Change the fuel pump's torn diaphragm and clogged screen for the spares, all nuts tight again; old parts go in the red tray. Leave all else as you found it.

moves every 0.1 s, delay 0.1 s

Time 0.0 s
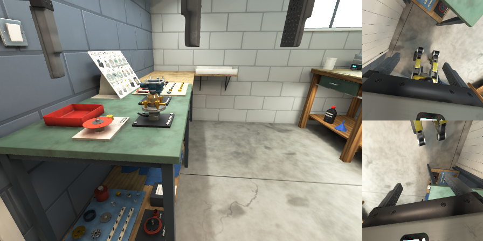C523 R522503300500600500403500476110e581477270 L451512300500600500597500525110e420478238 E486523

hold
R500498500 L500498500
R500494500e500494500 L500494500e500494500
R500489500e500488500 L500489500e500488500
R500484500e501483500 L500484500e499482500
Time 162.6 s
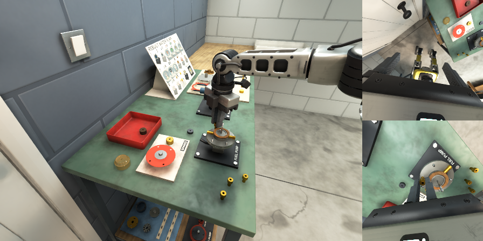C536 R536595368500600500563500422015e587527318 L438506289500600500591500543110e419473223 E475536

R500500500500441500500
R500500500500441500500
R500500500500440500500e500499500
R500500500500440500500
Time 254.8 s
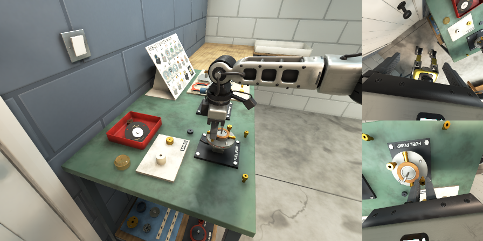C536 R531595353500600500479500402014e592531316 L438506289500600500591500543110e419473223 E475536

hold
R500500501500475499510
R500500501500451499500e498497501
R500500500500441500500
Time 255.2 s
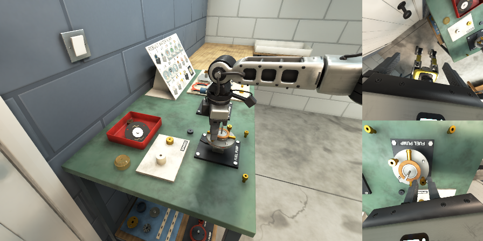C536 R531595353500600500503500400024e592531316 L438506289500600500591500543110e419473223 E475536

R500500499500440500500
R500500499500440500500
R500500500500441500500
R500500500500441500500e500500500
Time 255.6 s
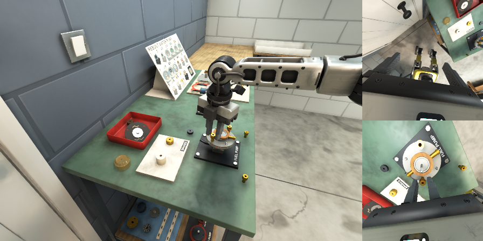C536 R531595353500600500579500439024e592531316 L438506289500600500590500543110e419473223 E475536

R500500500500440500500
R499500500500440500500
R500500500500440500500
R500500500500440500500e500499500
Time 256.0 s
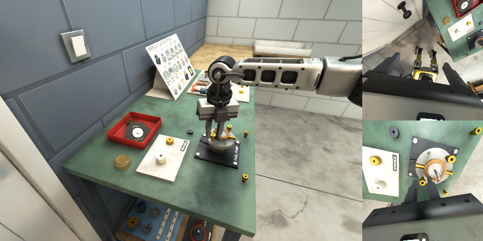C536 R531595353500600500597500523024e592532316 L438506289500600500590500543110e419473223 E475536

R500500500500441500500
R500500500500441500500
R500500500500440500500
R500500500500440500500e500500500
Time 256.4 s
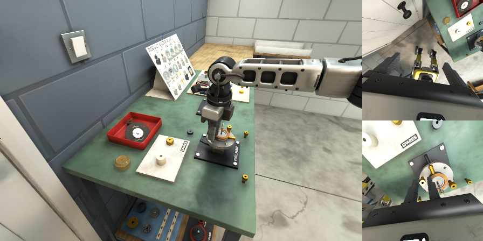C536 R531595353500600500543500590024e592533316 L438507289500600500590500543110e419473222 E475536

R500500500500441500500
R500500500500441500500
R500500500500440500500e501499499
R501500500500440500500
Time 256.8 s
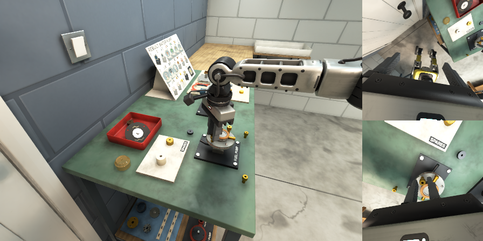C536 R531595353500600500468500595024e592533316 L438507289500600500590500543110e419473222 E475536

R500499500500440500500
R500500500500441500500
R500501500500441500500e500499500
R500500500500440499500
